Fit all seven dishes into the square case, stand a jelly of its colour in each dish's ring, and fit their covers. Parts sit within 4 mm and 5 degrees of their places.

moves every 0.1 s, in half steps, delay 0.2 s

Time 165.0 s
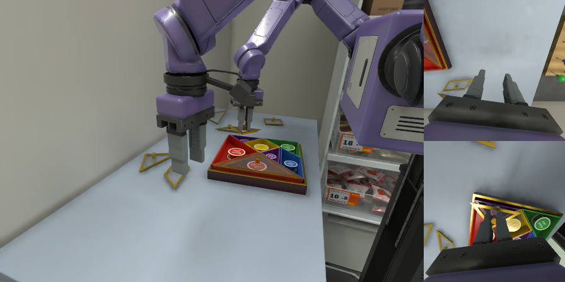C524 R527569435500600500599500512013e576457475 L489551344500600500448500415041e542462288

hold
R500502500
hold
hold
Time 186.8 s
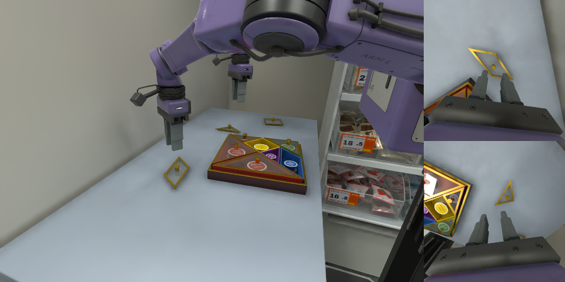C524 R525552469501600500463501593029e601465491 L474566395501600500450500587030e521489327

hold
hold
hold
hold
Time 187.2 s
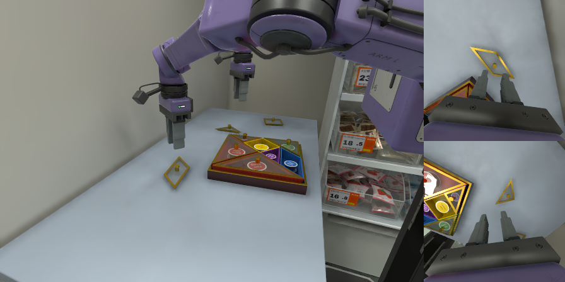C524 R526551469500600500462500593029e601465491 L475565395500600500450500587030e521489327

L504510498
L502526499
L501546497
L501552497
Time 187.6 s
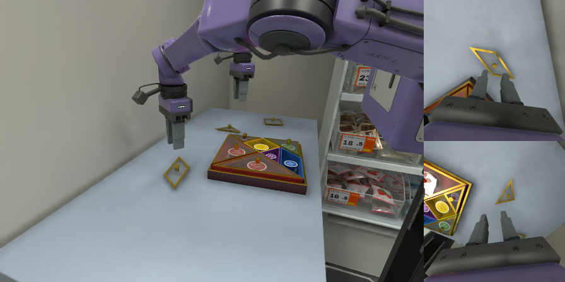C524 R526551469500600500462500593029e601465491 L476565395500600500450500587030e521489328

L501546497
L501532497
L502520499
L502512499
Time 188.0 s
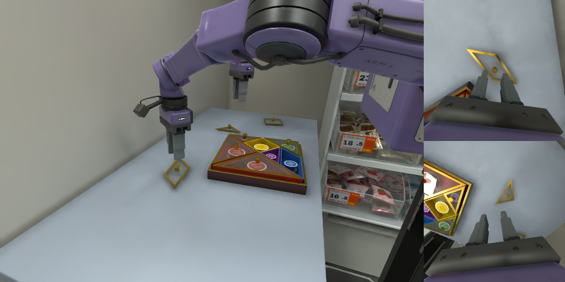C524 R526551469500600500462500593029e601465491 L476573395500600500450500587030e520492328

hold
hold
hold
L498516501
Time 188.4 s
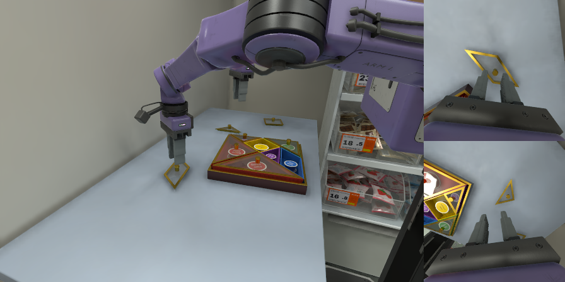C524 R526551469500600500462500593029e601465491 L476576395500600500450500587030e520493328

L497532504
L497544504
L499540503
L500524500
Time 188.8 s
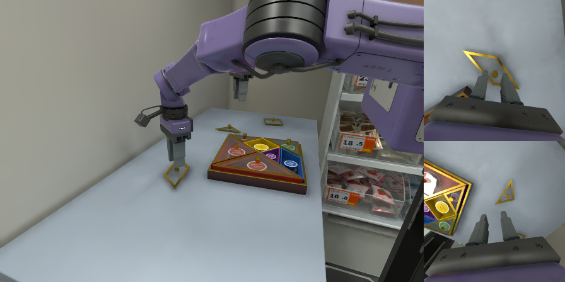C524 R526551469500600500462500593029e601465491 L475579395500600500450500587030e520495329

hold
L502502499
L500500500500500500470
hold
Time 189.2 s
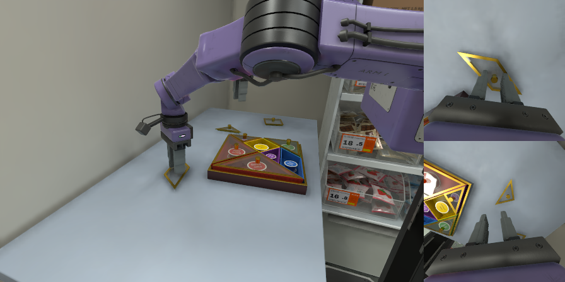C524 R526551469500600500462500593029e601465491 L475583395500600500450500587030e519497330

hold
hold
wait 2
L500486500e500498496
L503466501e502488490
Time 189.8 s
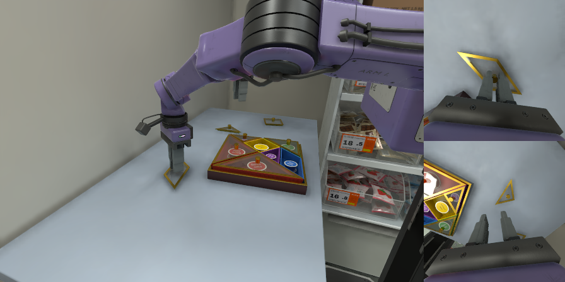C524 R526551469500600500462500593029e601465491 L475583395500600500450500587014e519497330

L507430501e505468482
L521404501e510448475
L552396501e514436464
L587412499
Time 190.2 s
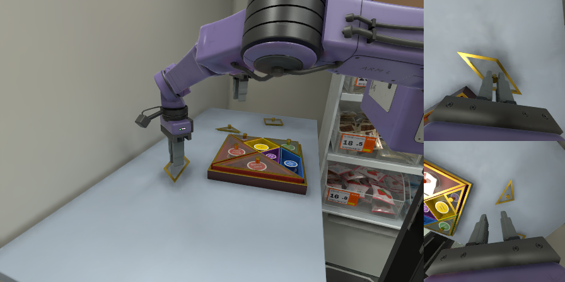C524 R526551469500600500462500593029e601465491 L476579395500600500450500587014e520495329

L620444499
L638472499
L648492500499502498500e518462469
L648500500e516468479
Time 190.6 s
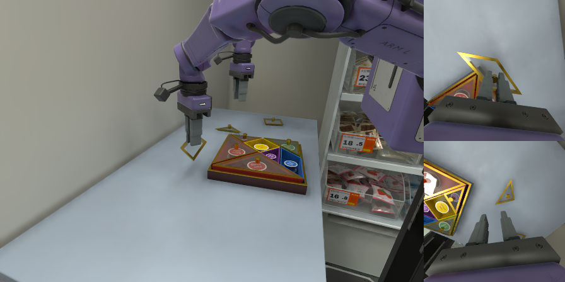C524 R526551469500600500462500593029e601465491 L490562395499600501450499587014e522484322

L648502500e513472487
L648502500e514468497
L649500499e513468505
L650502501499502498500e513468518
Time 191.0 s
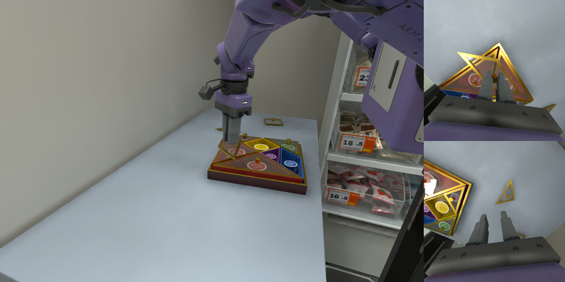C524 R526551469500600500462500593029e601465491 L515562395499600500451499587014e526478317

L649504499e512468530
L643512500e511470544
L618530499
L589548500
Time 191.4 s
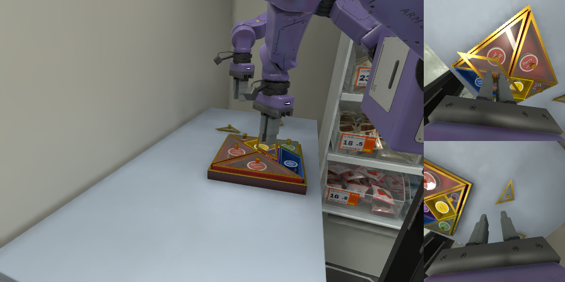C524 R526551469500600500462500593029e601465491 L540562395499600500452499588014e528472320

L554550500
L527540500
L509524500
L502512499
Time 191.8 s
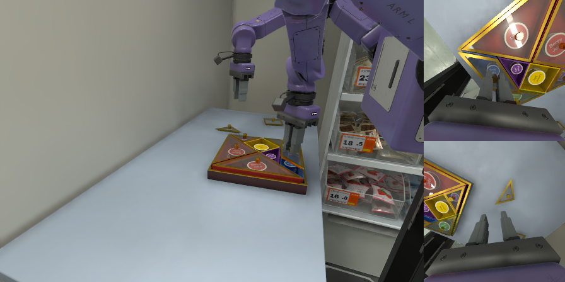C524 R526551469500600500462500593029e601465491 L555569395499600500452500588014e528470329

hold
hold
hold
L500508500500502500500
L502514499
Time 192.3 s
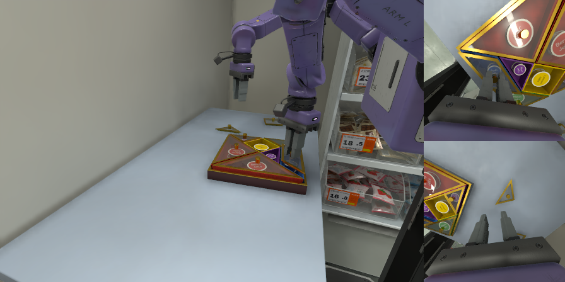C524 R526551469500600500462500593029e601465491 L555571395500600500452500588014e528471330

L501518497
L501514497
L500510500
L500506500500500500513
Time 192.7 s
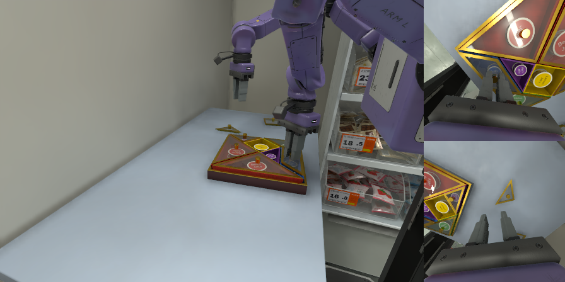C524 R526551469500600500462500593029e601465491 L555573395500600500453500588014e527472331

hold
L500500500
hold
hold
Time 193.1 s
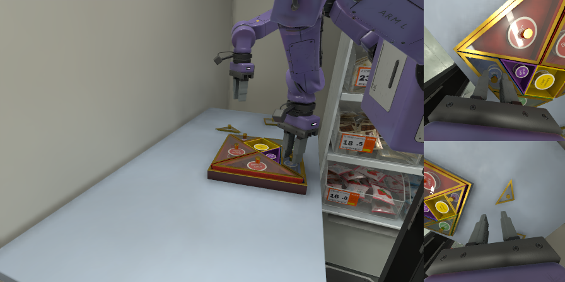C524 R526551469500600500462500593029e601465491 L555575395500600500452500588027e527473332

hold
R494514510500498500500 L500484500e502498490
R487530520500496500500 L498468496e505490478
R475562539500494500500 L480446478e510482444
R466586553500492500500 L458436456e516478407
R466604553500492500500 L434440430e520494374
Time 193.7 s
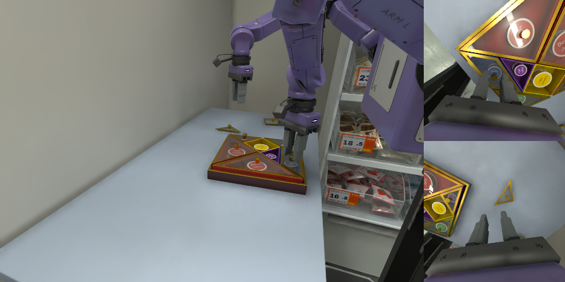C524 R525554471500600500461500592029e600466491 L555572395500600500453500588027e527472330

R471602541501492502500 L418454411500500500504e525514358
R483580524 L408466400
R493552513 L404472396
R498528505 L404472396
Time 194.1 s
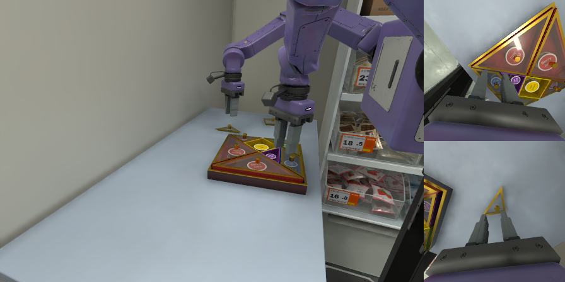C524 R519571479501600500457501590029e593475493 L544562383500600500452500588031e530470311

R501514502 L404474396e551554383
L404474396e551560396
L403476394
L401474395
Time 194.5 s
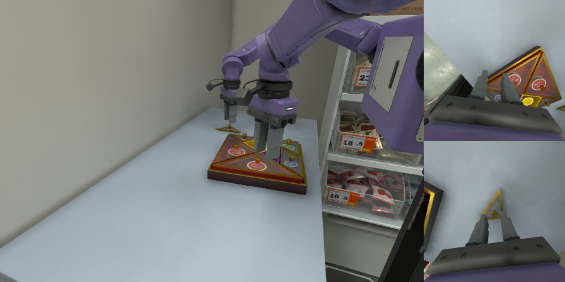C524 R519576480500600500457500590029e591480493 L527557366500600501453499588031e538478288

L405476398
L414478409
L428484422
L447492444
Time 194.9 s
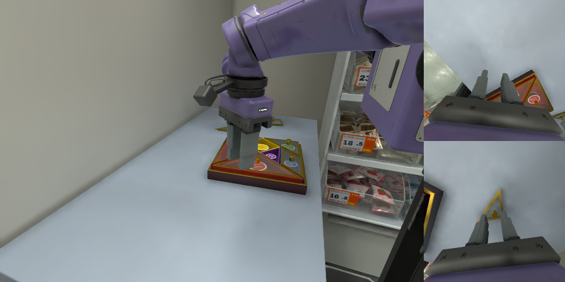C524 R519576480500600500457500590029e591480493 L511552349500600501453499588031e547488274

L466498463
L482500482
L491500491
hold
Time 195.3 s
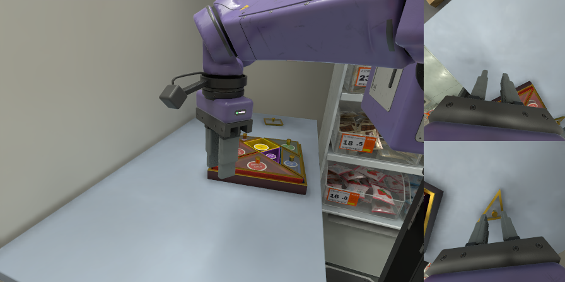C524 R519576480500600500457500590029e591480493 L503551340500600501453499588031e550492270

hold
hold
R500516500
R500532500
R501542502
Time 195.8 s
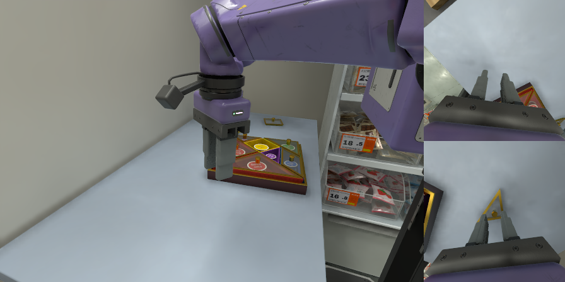C524 R519576480500600500457500590029e591479493 L502551339500600500453500588031e550492270

R501538502
R500524500
hold
hold
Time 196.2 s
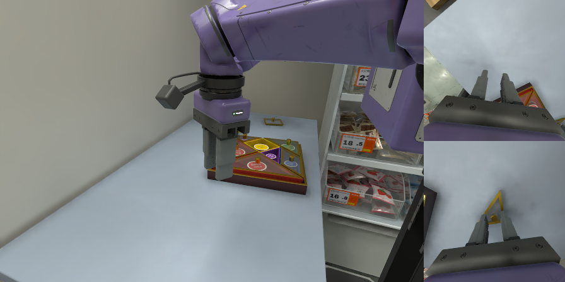C524 R519582480500600500457500590029e589483493 L502551339500600500452500588031e550492270

R500498500500500500471
hold
hold
hold
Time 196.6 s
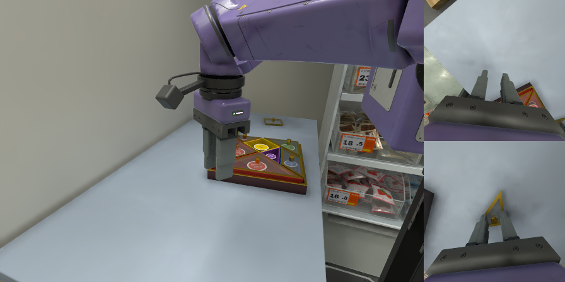C524 R519583480500600500457500590015e589483493 L502551339500600500452500588031e550492270

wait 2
R500486500
R502466499
R502430495500496500500
R506404486500490500500
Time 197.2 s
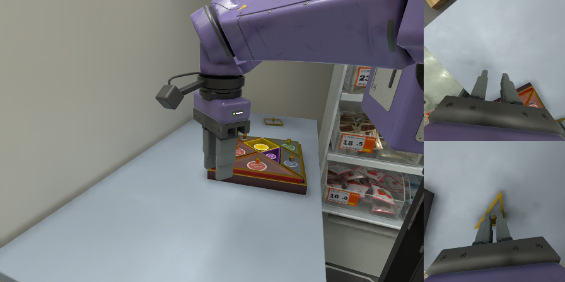C524 R519583480500600500457500590013e589483493 L502551339500600500452500588031e550492270

R514398457500472500500
R527412424501452497500
R538444392501432497500
R544472373501422497500
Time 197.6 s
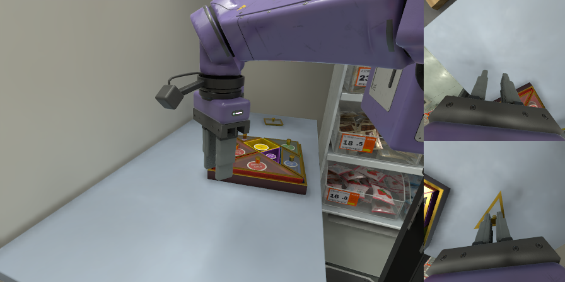C524 R520569478499600500451500587013e593476493 L502551339500600500452500588031e550492270

R546494363499416498500e489474470
R548500362499414498500
R548502362497412499500
R548500362497412499500
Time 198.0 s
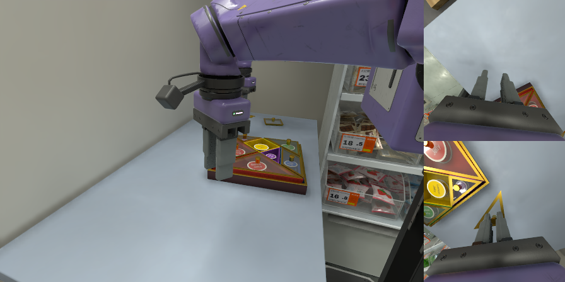C524 R525562461500600501423500564013e594469489 L502551339500600500452500588031e550492270

R548500362497412499500
R548500362499414498500
R548504362500414500500
R546510368498418501500
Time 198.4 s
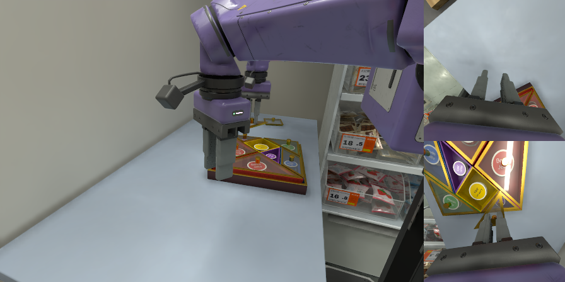C524 R534562434500600501401500511013e590467483 L502551339500600500452500588031e550492270

R538528392498432501500e459510440
R528546421497452499500e460520451
R514550457497474499500e470522466
R506540481497488499500
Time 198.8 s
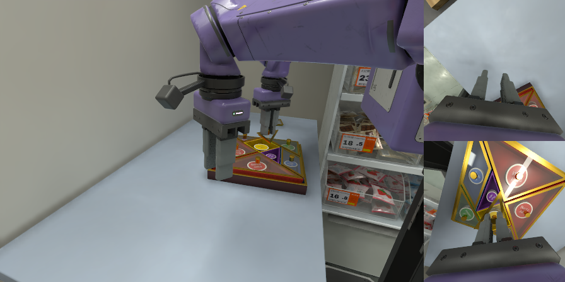C524 R542563412500600501407500463013e583467472 L502551339500600500452500588031e550492270

R503524496
R500512500
R500506500
hold
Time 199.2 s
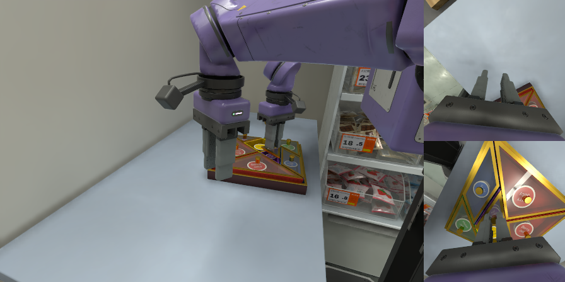C524 R544571406501600500412500452013e579470468 L502551339500600500453500588031e550492270

hold
hold
R501506502
R501512502
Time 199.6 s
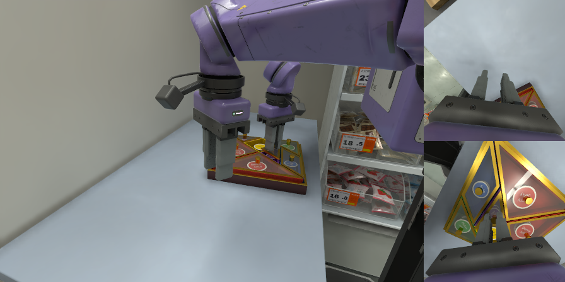C524 R544572406500600500412500452013e578471468 L502551339500600500452500588031e550492270

R500516500
R500514500
R500510500
R500506500500500500513
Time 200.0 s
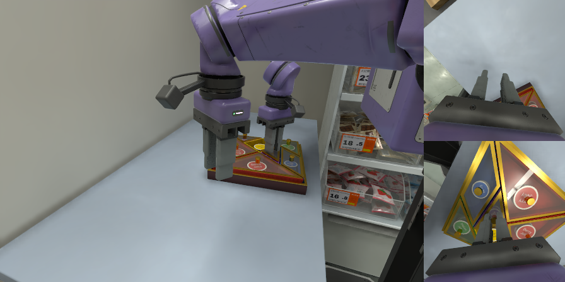C524 R544574406500600500412500452013e578471468 L502551339500600500452500588031e550492270

hold
hold
hold
hold
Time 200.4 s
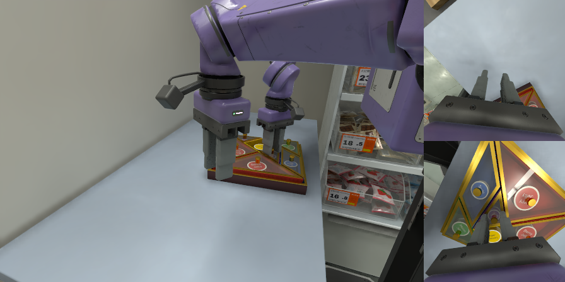C524 R544575406501600500412500452026e577472467 L502551339500600500452500588031e550492270

hold
R502484499
R500464500
R500428500
R500400500
R503388501
R503394501500500500504
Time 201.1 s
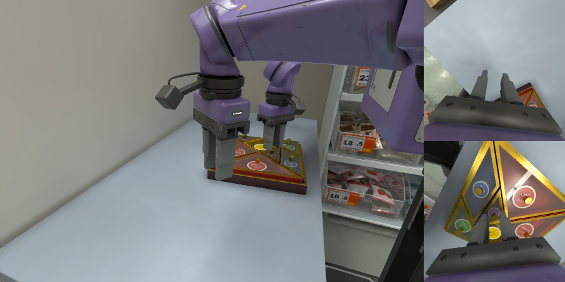C524 R544569406500600500412500452026e579470468 L502551339500600500452500588031e550492270

R500420500
R500446500
R500472500
hold
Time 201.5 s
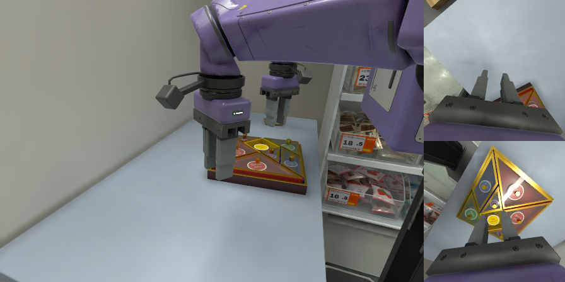C524 R544552406500600500412500452030e586462471 L502551339500600500452500588031e550492270

hold
hold
hold
R500502504e503494496
R498510519501498497500e505492497
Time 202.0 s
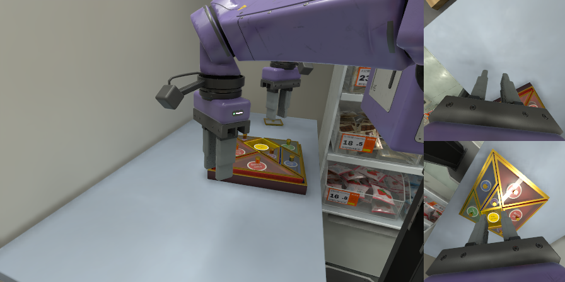C524 R544548406500600500412500452030e587461472 L502551339500600500452500588031e550492270

R497522539503498496500e509490500
R496534564504498494500e514488506
R496542591504500491500e521486510
R499548614504500489500e526482512
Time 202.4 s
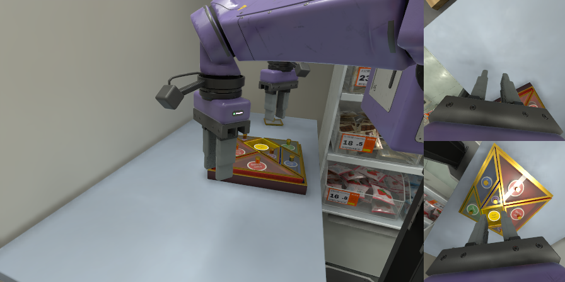C524 R544550410502600501413502452030e588460471 L502551339500600500452500588031e550492270

R503550637504502489500e531480513
R509550654502504490500e538476517
R519546669501506493500e542474517
R528542678500510496500e547474519
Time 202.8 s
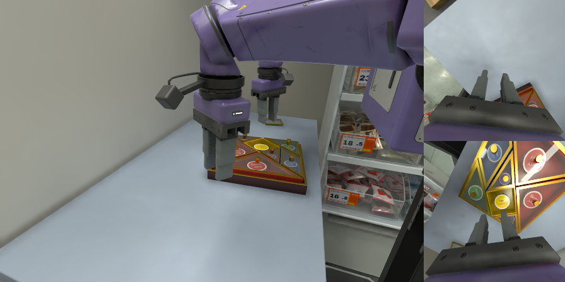C524 R544559430508600503413508452030e592458474 L502551339500600500452500588031e550492270

R540534683499512498500e552474519
R550528681498514501500e554476518
R559522676498516505500e555476515
R564516665500518509500e554478514
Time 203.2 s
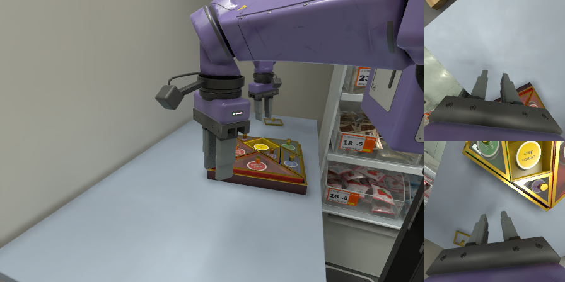C524 R549566460511599501410510457030e600453477 L502551339500600500452500588031e550492270

R568510651501518511500e553480512
R569506631501516511500e547484510
R566504610503514510500e541488506
R560504589504512507500e533490504
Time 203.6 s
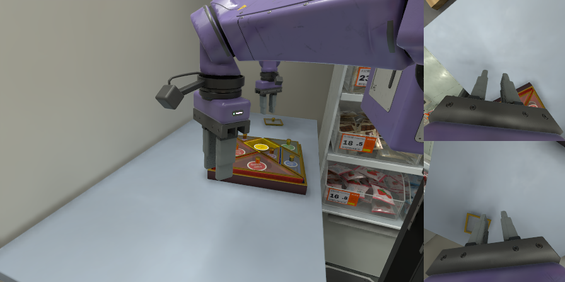C524 R559568488505600499406505466030e609450481 L502551339500600500452500588031e550492270

R548502565503508505500e524492504
R533502544504506503500e514494502
R518500522e506496499
Re501500497
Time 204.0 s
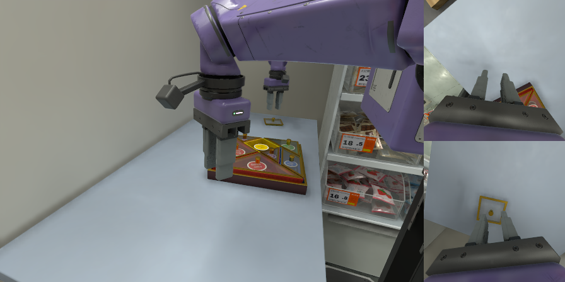C524 R569569503500600499404500472030e616448482 L502551339500600500452500588031e550492270

R501500502
R500500500500500500500
hold
hold
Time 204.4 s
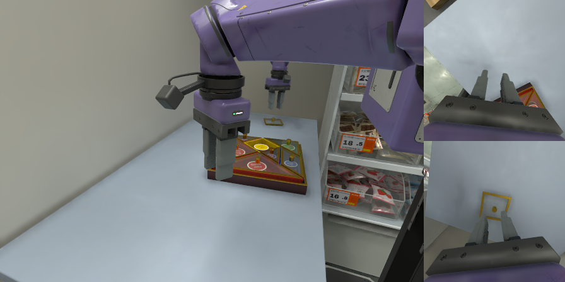C524 R571569505500600500404500473030e617448482 L502551339500600500452500588031e550492270

R500510500
R500526500e495516521
R500534500
R500534500
